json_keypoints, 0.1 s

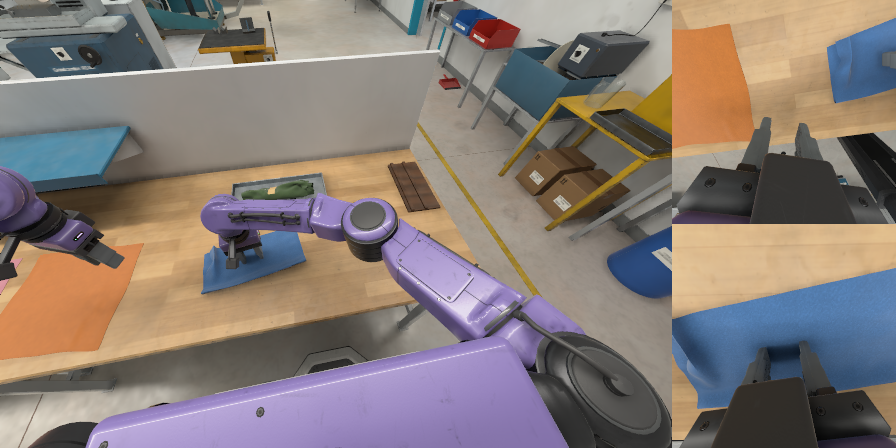R 469 184 17, 0 0 -100, 17 -98 0, 40. L 421 443 184, 0 0 -100, -34 -94 0, 34. Base. Head -10 55. Camera 121 -12 626, 56 -10 -82, -17 -98 0
{"right": {"points": [468.9, 184.6, 136.7, 463.5, 213.8, 16.6, 473.9, 154.7, 16.8]}, "left": {"points": [420.3, 443.0, 303.7, 411.7, 417.8, 183.6, 429.8, 468.6, 183.7]}, "base": [0.0, 0.0, 0.000], "head": [-0.173, 0.960]}

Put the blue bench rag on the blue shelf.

{"right": {"points": [468.9, 183.9, 132.5, 463.5, 213.1, 12.5, 473.9, 154.0, 12.6]}, "base": [-0.2, 0.0, 0.000]}
